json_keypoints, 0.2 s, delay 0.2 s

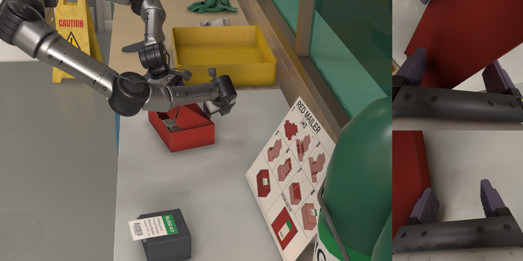R 642 -96 886, 0 67 -74, 92 29 26, 70. L 481 -113 940, 33 10 -94, -63 -72 -30, 94. Camera 413 -1868 1827, 8 86 -50, 100 -8 1
{"right": {"points": [641.8, -176.9, 975.3, 600.3, -109.2, 874.7, 683.3, -83.5, 898.0]}, "left": {"points": [441.5, -124.5, 1052.1, 445.5, -153.7, 922.6, 517.3, -72.0, 956.5]}}

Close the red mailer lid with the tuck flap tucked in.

{"right": {"points": [640.8, -176.8, 974.4, 599.1, -109.1, 873.8, 682.5, -83.4, 897.2]}, "left": {"points": [444.9, -123.0, 1045.9, 448.1, -152.1, 916.3, 519.4, -69.9, 949.6]}}
